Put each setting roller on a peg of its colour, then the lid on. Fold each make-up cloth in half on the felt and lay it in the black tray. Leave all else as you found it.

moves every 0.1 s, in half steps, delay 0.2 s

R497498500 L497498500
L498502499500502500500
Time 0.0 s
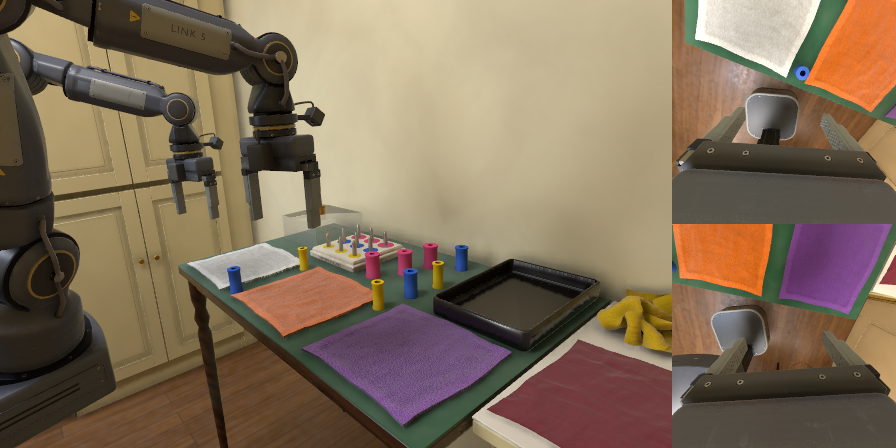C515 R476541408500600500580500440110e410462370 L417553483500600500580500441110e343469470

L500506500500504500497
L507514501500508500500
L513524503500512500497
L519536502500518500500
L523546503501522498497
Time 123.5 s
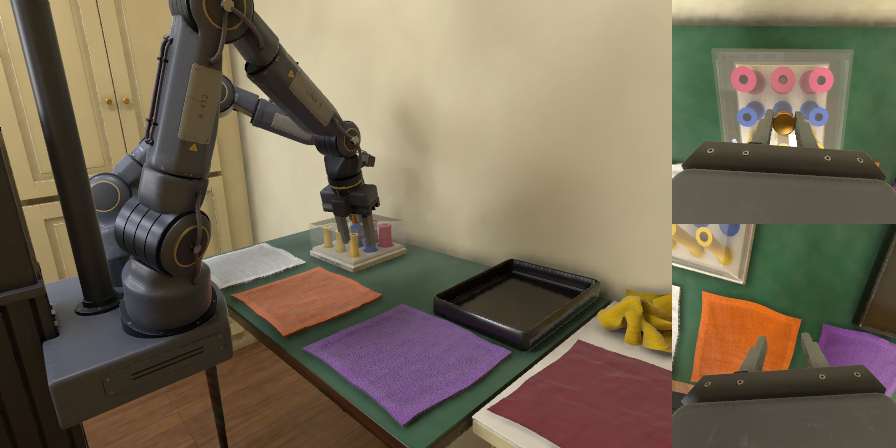C515 R507570465514597521584500445050e458462409 L510576536522597514553500415029e427487515

L498498499
hold
L496498499
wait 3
L497496500
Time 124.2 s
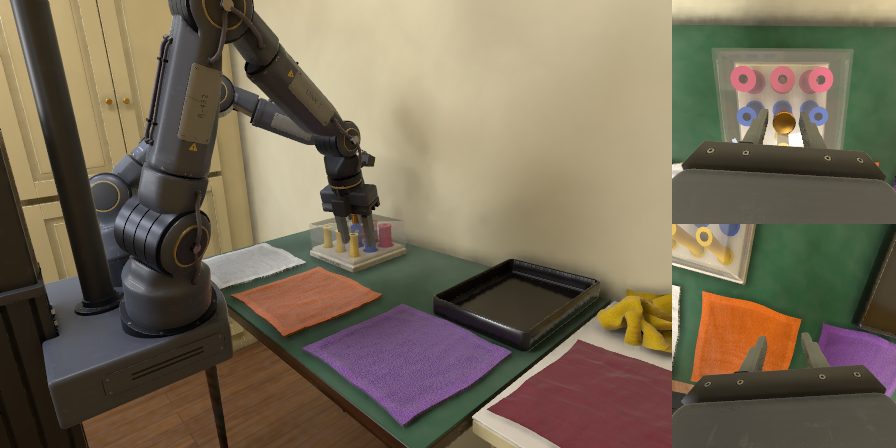C515 R507570465514597521584500445050e458462409 L510576536522597514553500415044e427487515

L497488500
L497474500
L498460499
L493452497
L481452495
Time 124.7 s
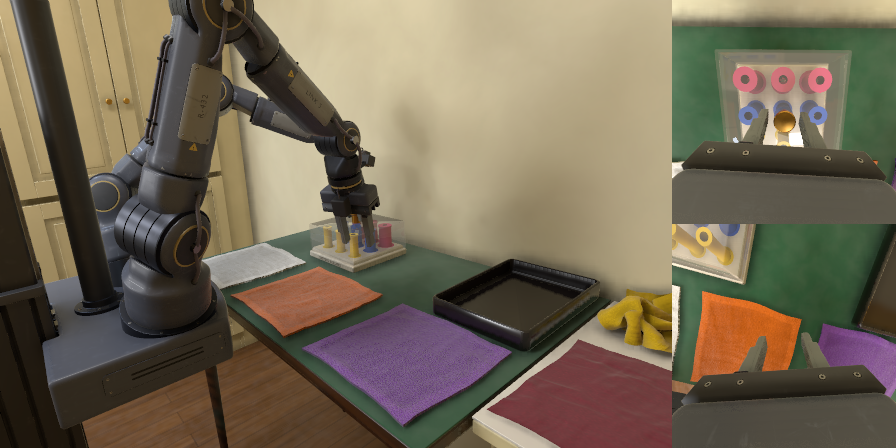C515 R507570465514597521584500445050e458462409 L510574536522597514553500415044e426486515

L463466491499500502500
L444488486496498505500
L430504482495498506500
L418510478494498508500
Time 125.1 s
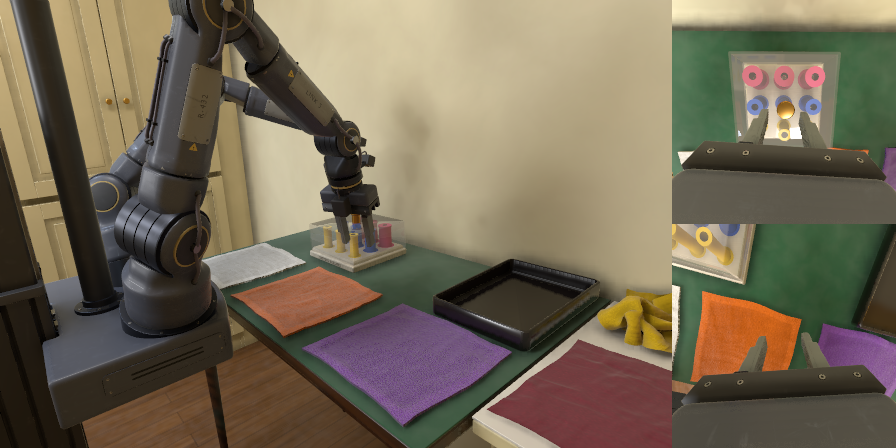C515 R507570465514597521584500445050e458462409 L507565535521597513553500415044e421481514

L412512476494496508500
L409514476495496509497
L406514476495498509500
L408514475494498508500
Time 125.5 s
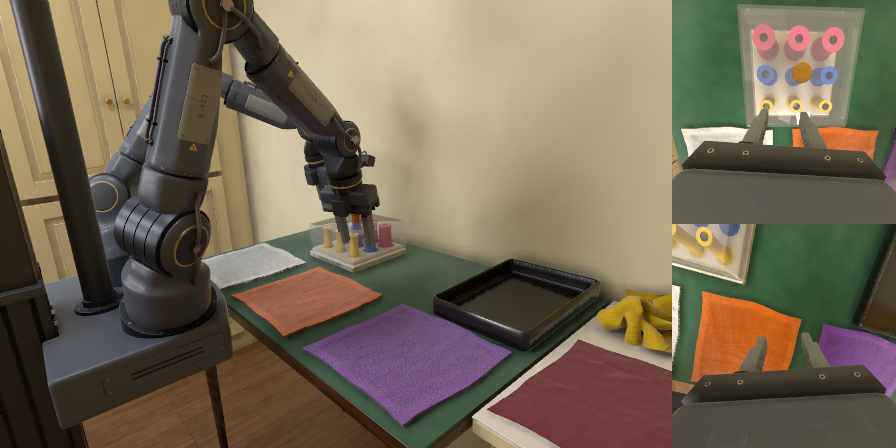C515 R507570465514597521584500445050e458462409 L491567530516598510555499416044e412473514

L412512476494496508500
L408512475495496509500
L409512476495496509500
L411512477494498508500
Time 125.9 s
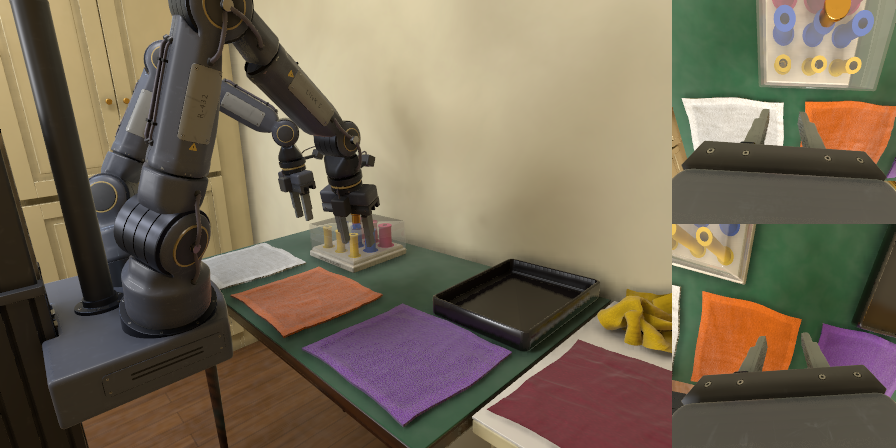C515 R507570465514597521584500445050e458462409 L472570525511599507557499418041e401467514

L412512476494498508500
L412512476494498508500
L425512479497498507500
L440510483498498506500
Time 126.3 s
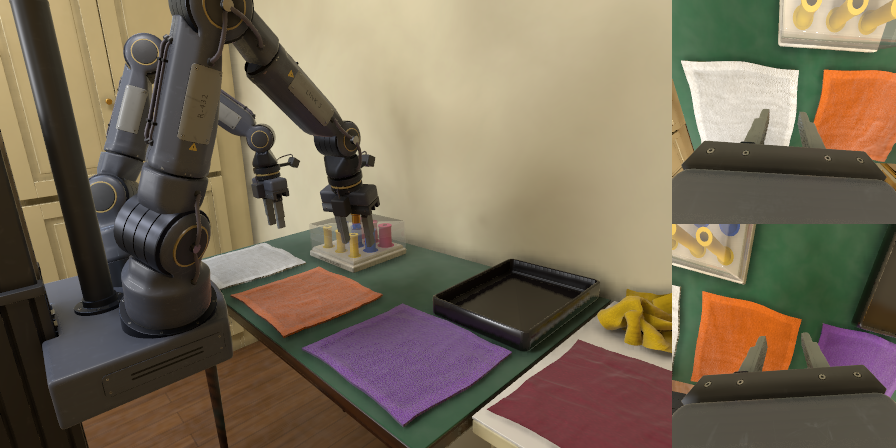C515 R507570465514597521584500445050e458462409 L453573520505600503559499419041e390463514

L454506487498498503500
L468502492498498503500
L483500496
hold
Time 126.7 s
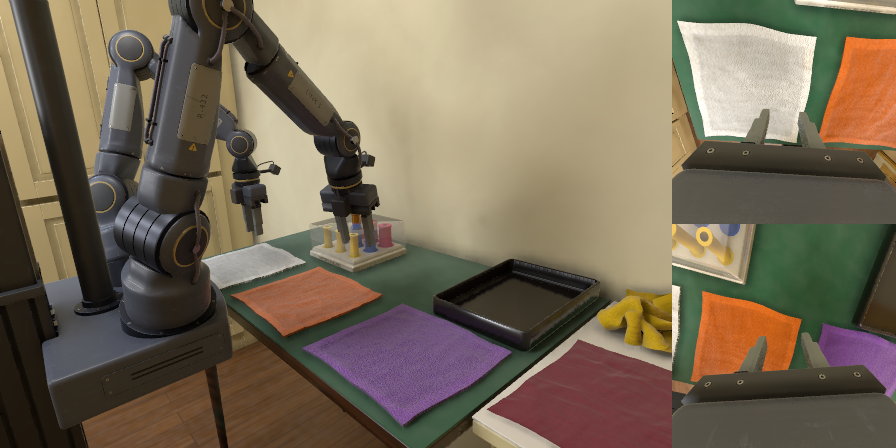C515 R507570465514597521584500445050e458462409 L440575516501600501560500420041e383462514

hold
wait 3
L500500500
hold
hold
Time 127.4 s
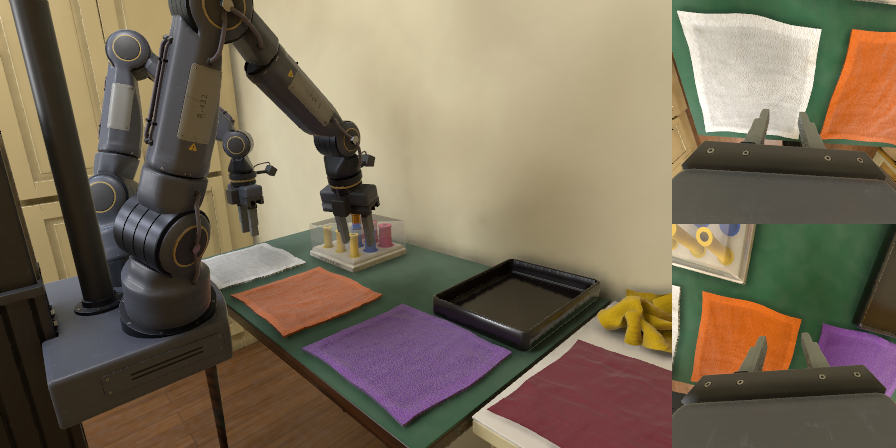C515 R507570465514597521584500445050e458462409 L438575516500600500560500420041e382461514

hold
B497496500
B490487500
B481474501
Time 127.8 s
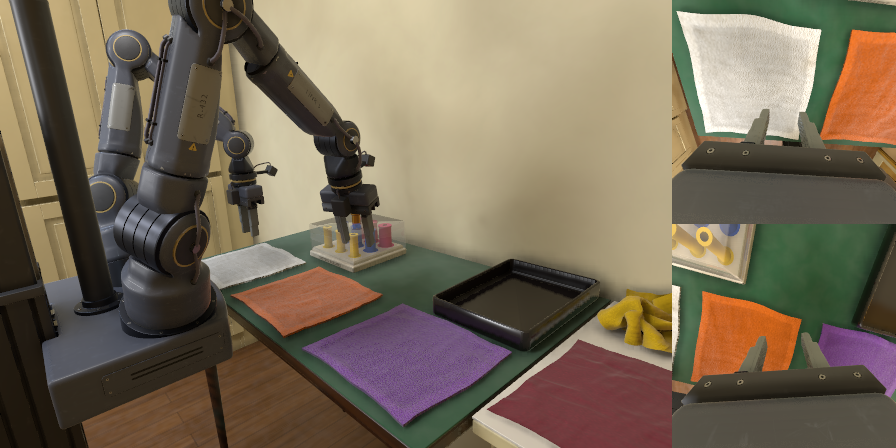C515 R507570465514597521584500445050e458462409 L438575516500600500560500420041e382462514

B473463501
B468456501
B466453501
B468456502
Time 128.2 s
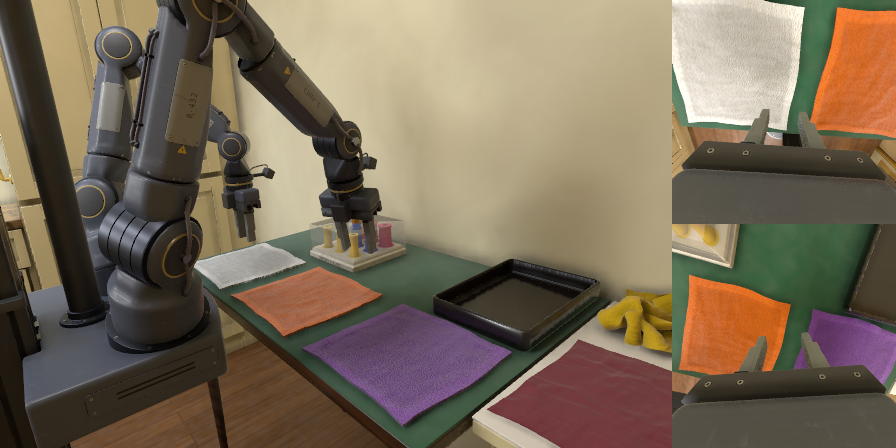C515 R507570451514597521584500445050e458462398 L438575502500600500560500420041e382461502

B472463501
B480474501
B490487500
hold
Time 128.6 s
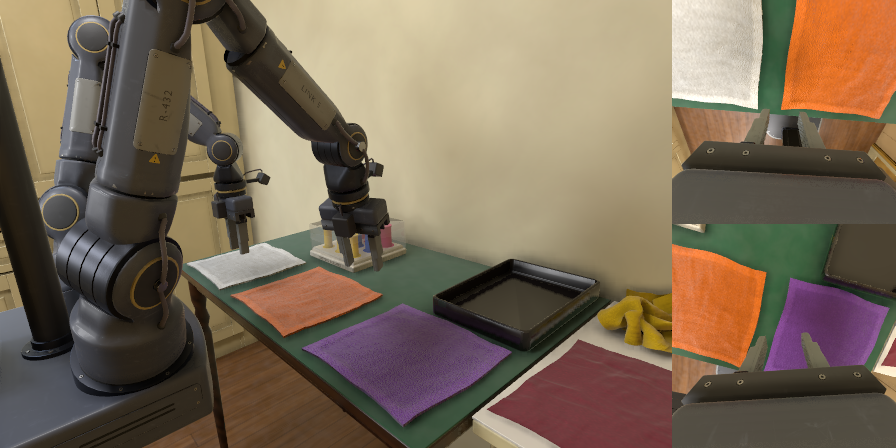C515 R507570429514597521584500445050e458462376 L438575480500600500561500420041e382462480

hold
hold
hold
hold
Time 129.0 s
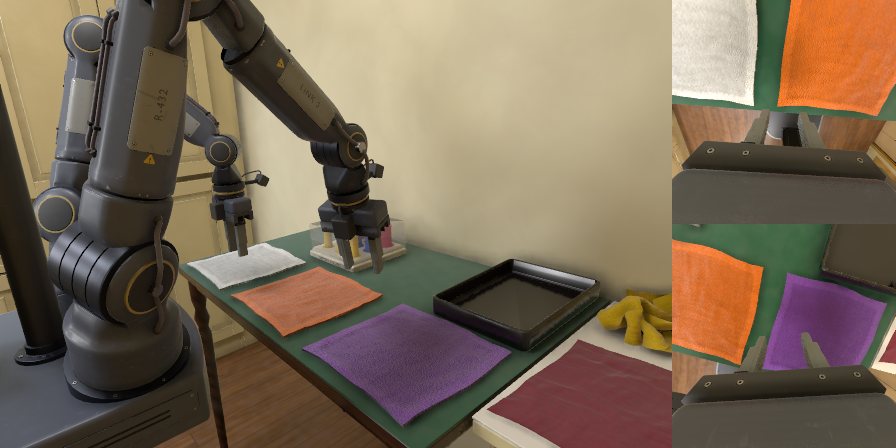C515 R507570428514597521584500446050e458462372 L438576479500600500561500421041e382462476

hold
hold
R495500506 L498500499
R493502515499502502500 L498502499
R489506530499504502500 L498506499
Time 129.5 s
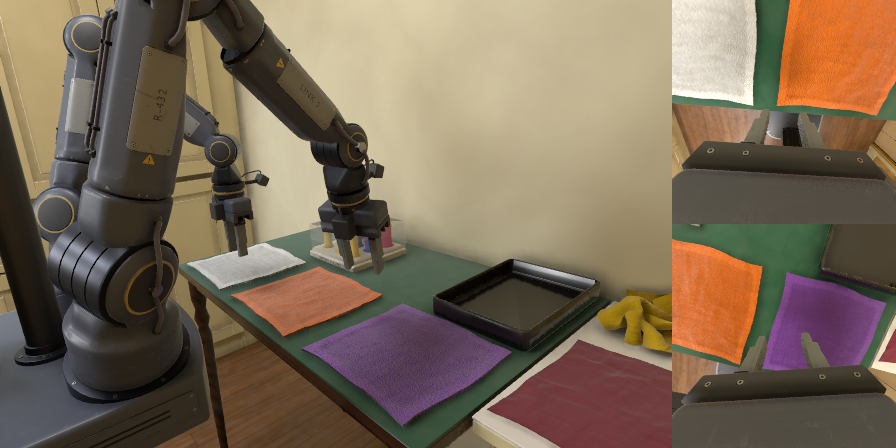C515 R507570428514597521584500446050e458462371 L438575478500600500561500420041e382462475

R485510542496506502500 L498508499
R479514558495508503500 L500510497
R477516571495510506497 L501512496
R473518578495512506500 L501516496
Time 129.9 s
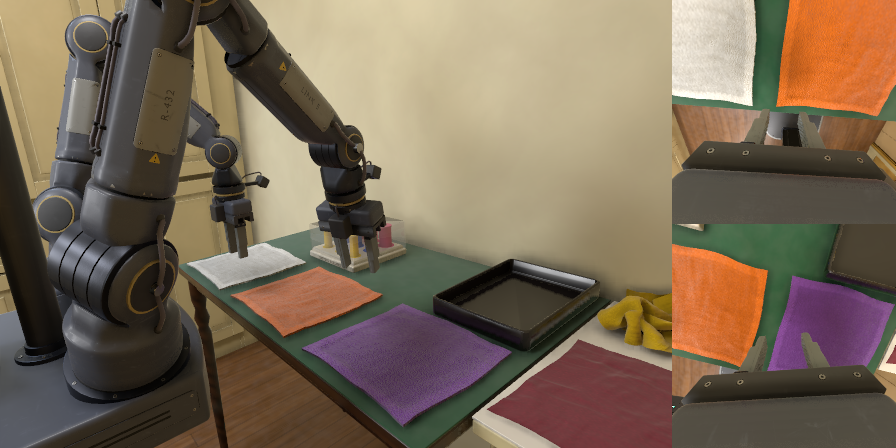C515 R505571433513597519582500443050e459463377 L438577478500600500561500420041e383462475

R472518580495510506500 L500516497
R471518584493510505500 L500516497
R474518581495512503500 L501514496
R472520583496512505500 L501514496
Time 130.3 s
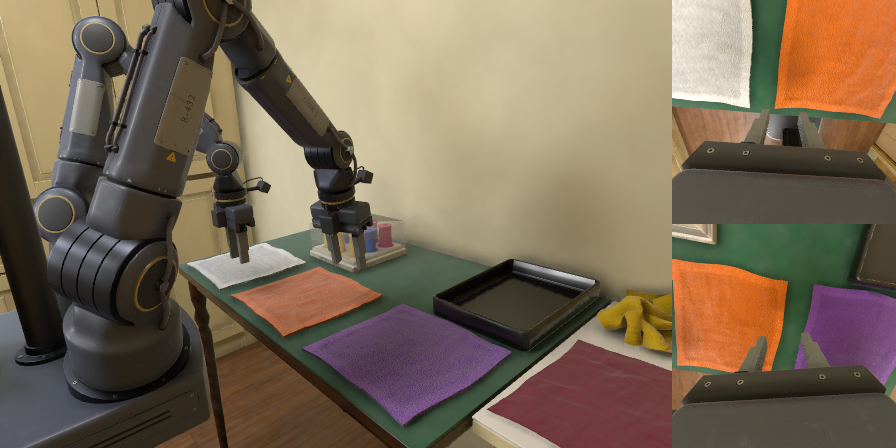C515 R500575449510598514578501437050e460466393 L439580477500600500560500420041e387462475

R472520583495512506497 L501514496
R472518583495510506500 L501514496
R472518583495510506500 L502512497
R474518581495512506500 L500512497
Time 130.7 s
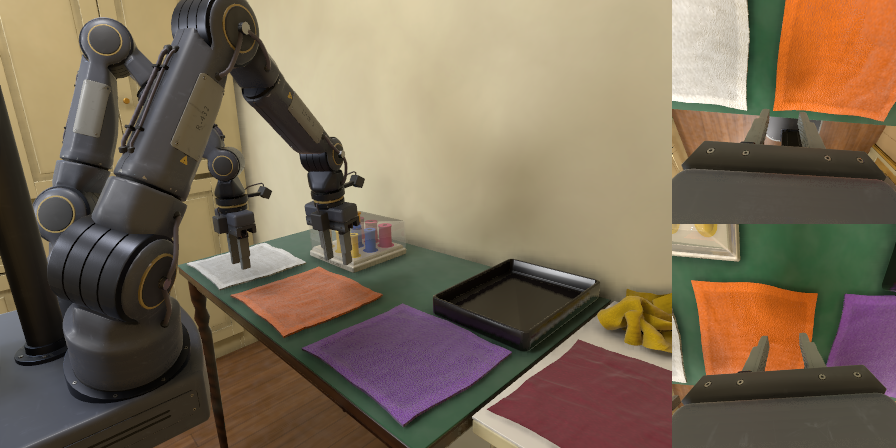C515 R495579467507599509572501431044e459472409 L439583477500600500561500420041e390463475

R473518578493512505497 L500512497
R474516571493512505500 L500512497
R477516564495512506500 L501514496
R483514550496510505500 L501518496
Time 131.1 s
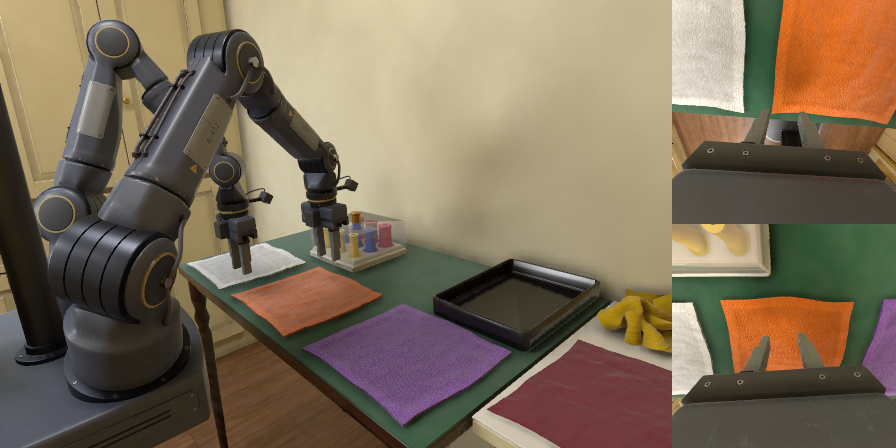C515 R489583484504600504566500425041e457482424 L440586476500600500561500420041e393464475

R486516537498506503500 L501520496
R487520533 L500522497
R488524531 L501524496
R488530528 L502524497
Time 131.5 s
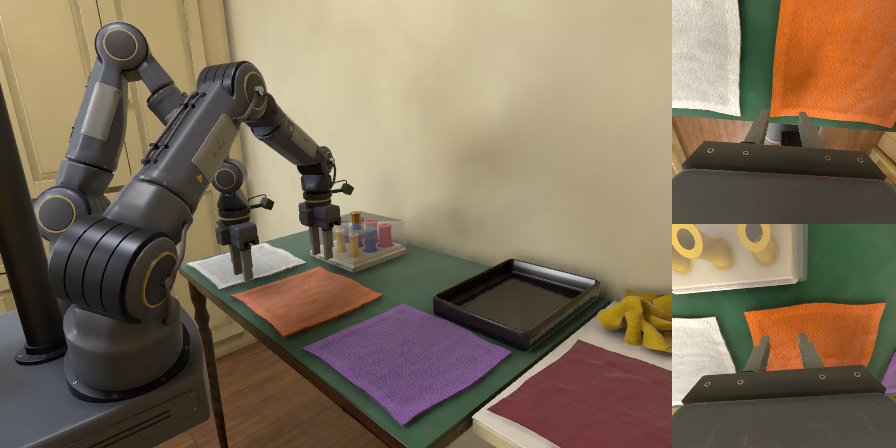C515 R485587496500600500561500420041e456491433 L440590476500600500561500420041e397466475

R487534523 L501524498
R488536518 L498526499
R489536514 L498524496
R491528508 L500520497
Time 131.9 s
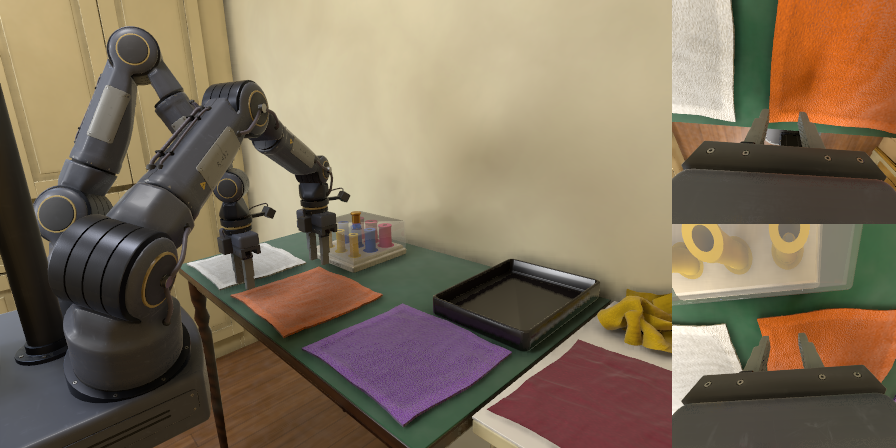C515 R483593502500600500560500420041e456498438 L440595476500600500561500420041e402468476

R495518503 L500514497
R499506502
L498500499
R498500499
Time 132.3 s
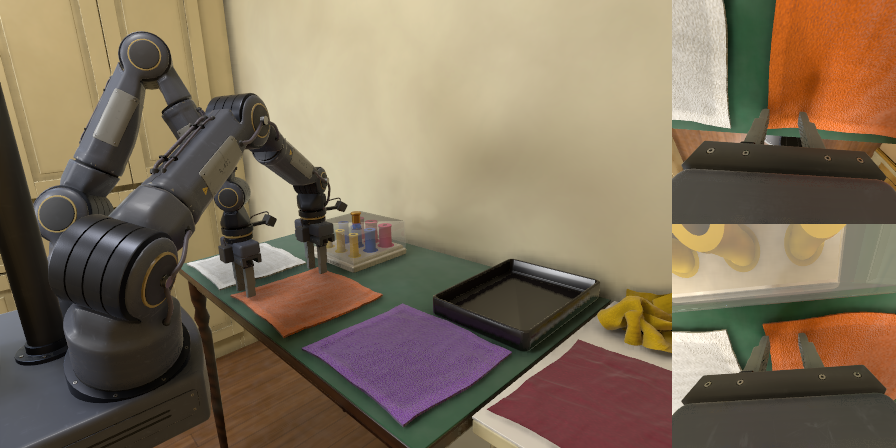C515 R481599505500600500560500420041e455502441 L440600476500600500561500420041e406470476

hold
hold
R500498497
R501500496 L500502497
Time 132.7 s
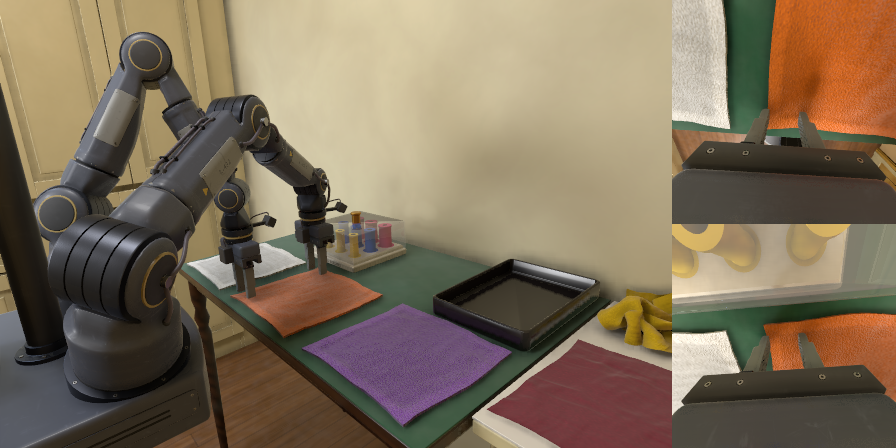C515 R481600505500600500560500420041e455503441 L440600476500600500561500420041e406470476

R501506496 L501506496
R501510496 L501508496
R500508497 L502508497
R500506497
L500504497500500500497
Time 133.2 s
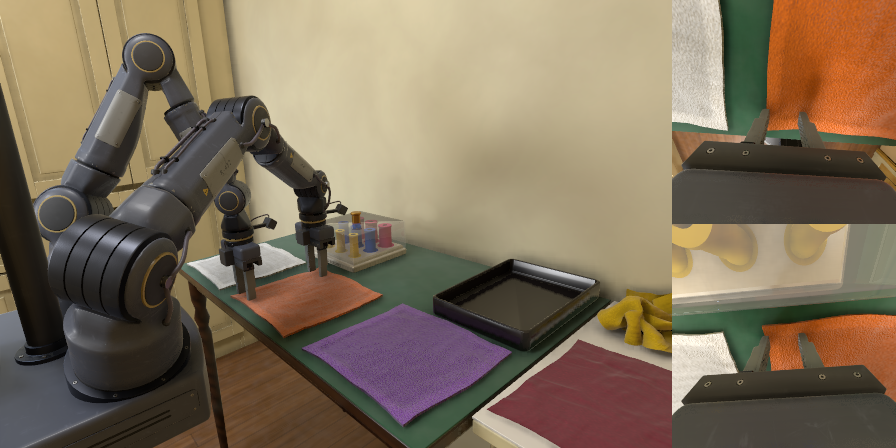C515 R481601504500600500560500420041e456503441 L440601475500600500561500420041e408471476

L500504497
hold
hold
hold
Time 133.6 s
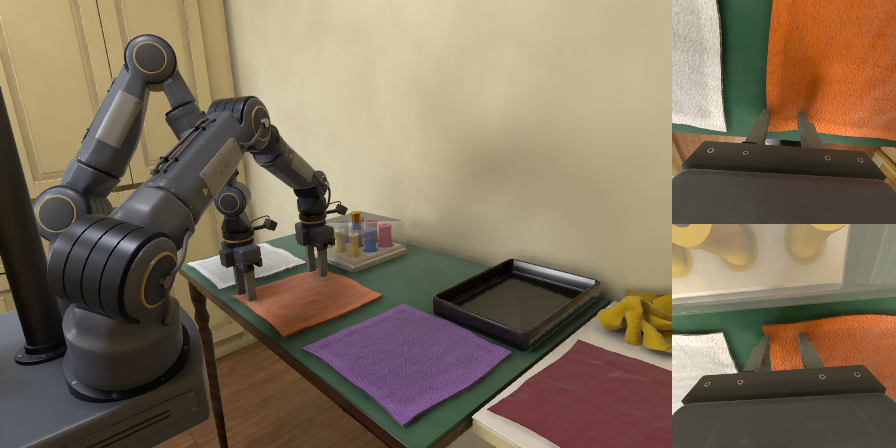C515 R481601504500600500560500420041e456503442 L441602475500600500560500420038e409471476

R500504497500500500495 L498502499500500500497
hold
L498504499500500500497
hold
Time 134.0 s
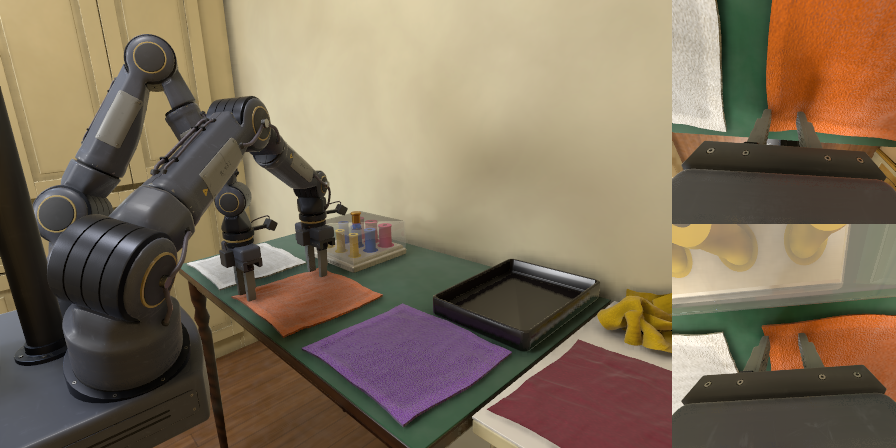C515 R481601504500600500560500420041e456503442 L441602475500600500560500420035e409471476

R500504497500500500497
L498502499
R498504499500500500497 L498502499502500501497
hold
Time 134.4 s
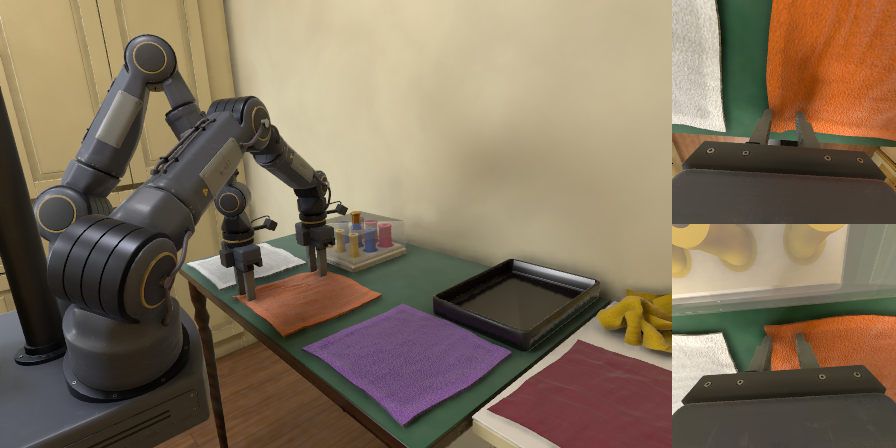C515 R481601504500600500560500420033e456503442 L441602475501600500560499420033e409471476

hold
L498504499
R498504499500500500495 L498504499500500500495
hold
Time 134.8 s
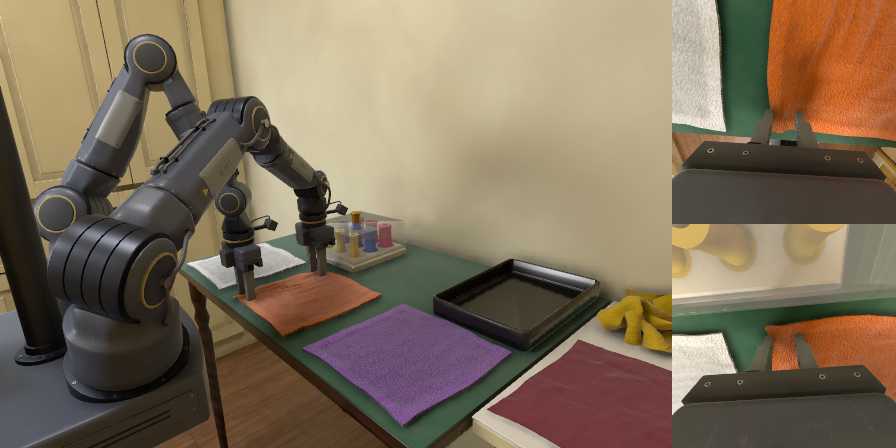C515 R481601504500600500560500420031e456503442 L441602475500600500560500420030e409471475

R498504499500500500497 L497502500500500500497
hold
R498504499502500501497 L497504500500500500497
hold
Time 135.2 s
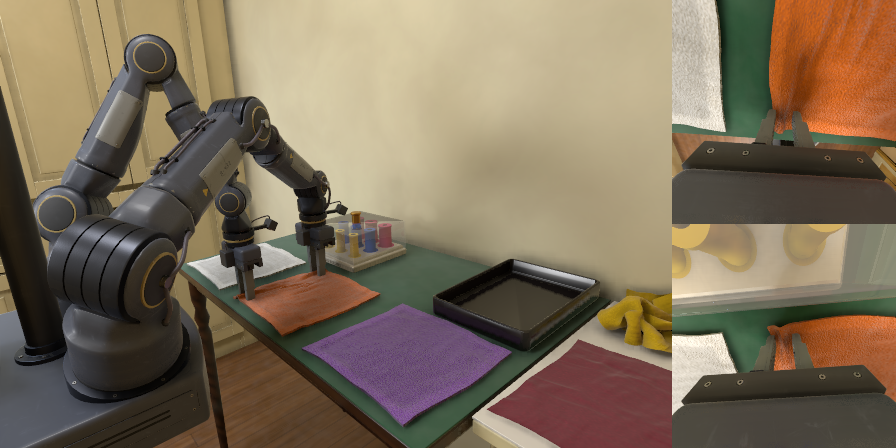C515 R481601504500600500560499420023e455503442 L441602475500600500560500420023e409471476

hold
hold
R498504499500500500494 L497504500502500501494
hold
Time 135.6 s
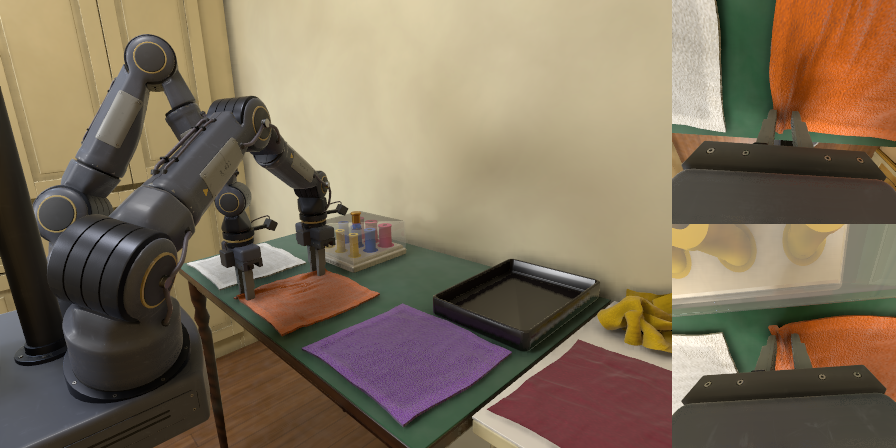C515 R481601504500600500560500420021e456503441 L441602475501600500560499420020e409471476

hold
hold
R498504499500500500495 L498502499500500500495
hold
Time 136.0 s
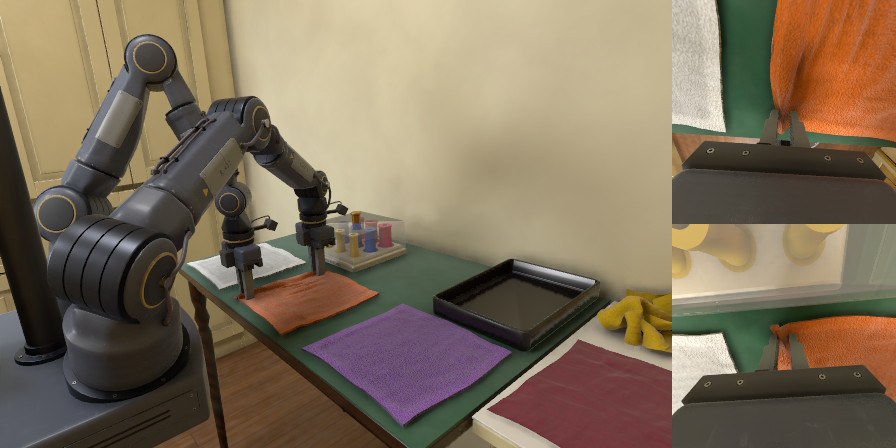C515 R481601504500600500560500420015e456503442 L441602475500600500560500420015e409471475

hold
L497504500
R498504499500500500497 L497504500500500500497
R498504499500500500497 L498504499500500500504
hold
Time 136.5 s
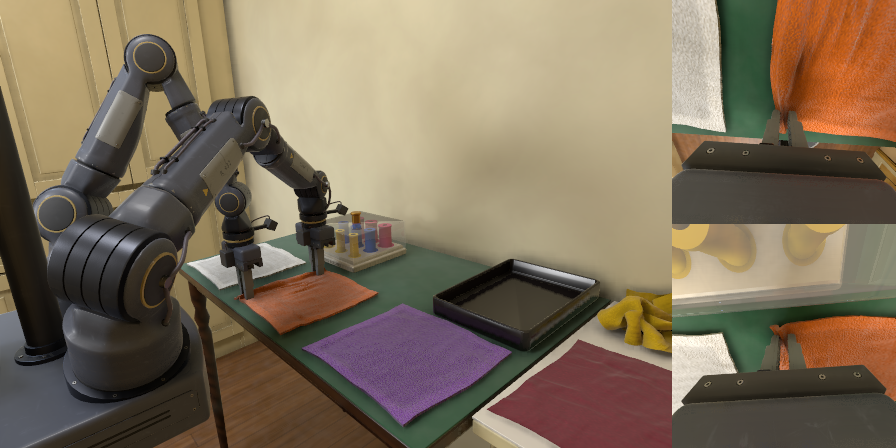C515 R481601504500600500560500420011e456503442 L441602475501600500560500420011e409471476

L498502499
R498504499500500500497 L498502499500500500504
L498504499
L500504497502500501504
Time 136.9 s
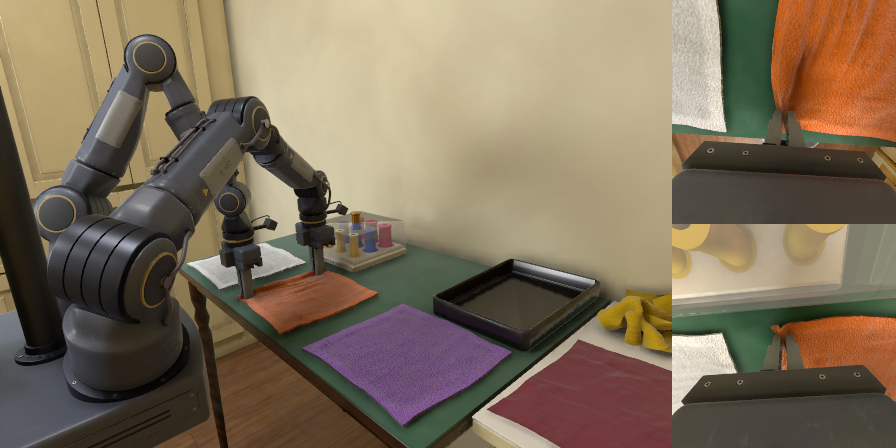C515 R481601504500600500560500420004e456503442 L441602475501600500560500420005e409471476

hold
hold
R500506497500500500504
hold
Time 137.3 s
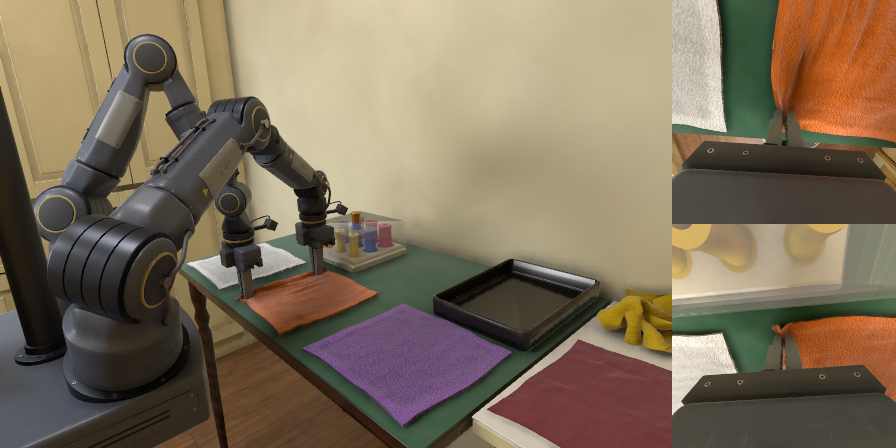C515 R481601504500600500560500420004e456504442 L441602475500600501560500420004e409471475

R500504497
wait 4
R500500497 L498498496
R502496494 L499494494
R503486490 L502486491
R506476487 L507476488
R507468485502500501500 L510468485
R512468482 L511466480
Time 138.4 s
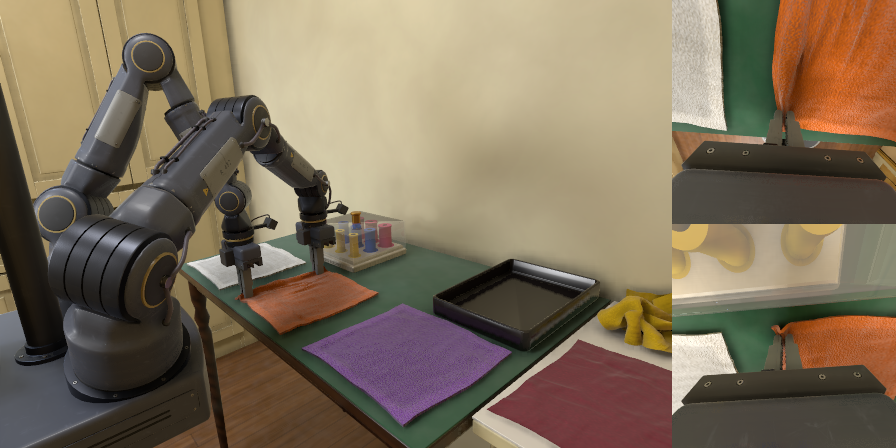C515 R482600504500600500560500420004e456502441 L441600475500600500560500420004e408471475

R513472480503500502500 L512470479
R513474480505500504500 L513474480502502504500
R512478482508500506500 L513480480505500507500
R512482482509500507500 L513482480509500507500
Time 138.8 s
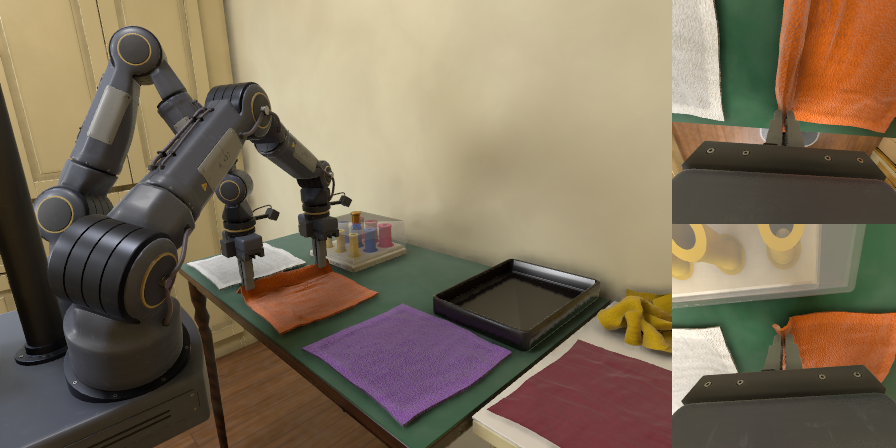C515 R484594500499600501560501420004e457497437 L443594471500600501560500420004e404468472

R513484477511500509500 L513484477512500507500
R514482476512500507500 L516482474514500508500
R520482472511500509500 L517482472513500510500
R520482472511500509500 L520484472511500509500
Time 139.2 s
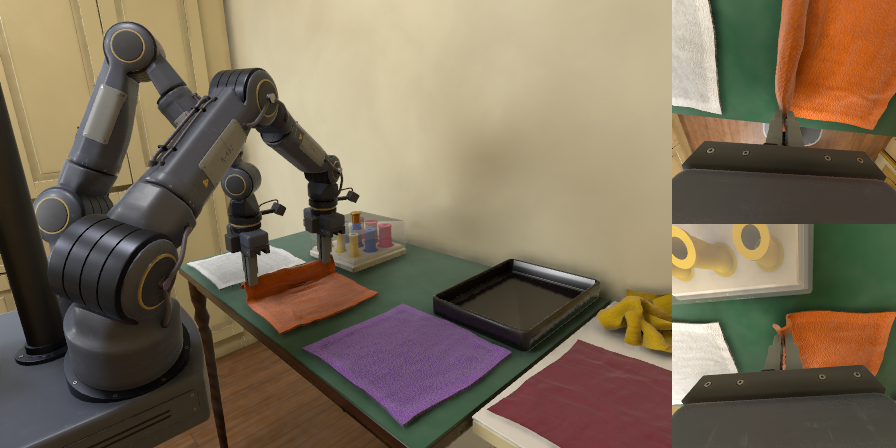C515 R487590497494600507560509421004e462492431 L446590467495600506560508420004e405467466

R520486472513500510500 L520488472511500509500
R518492471514500508500 L518492471511500509500
R520498472511500509500 L520498472511500509500
R520500472511500509500 L520502472512500507500
